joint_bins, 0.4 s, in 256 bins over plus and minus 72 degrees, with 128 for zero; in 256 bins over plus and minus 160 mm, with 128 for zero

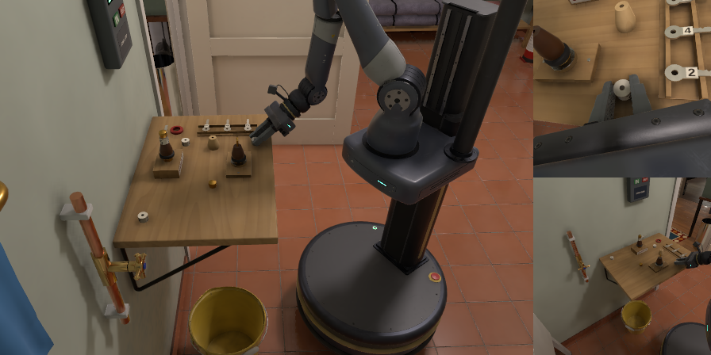R joints 59 44 128 132 48 7, 361 -265 19, 77 -22 -59, -27 -96 0, 23. Torso joints 532. Base. Camera 950 648 783, -43 -63 -65, -82 57 -1

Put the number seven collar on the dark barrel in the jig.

118 110 129 118 117 147 1 128 128 128 128
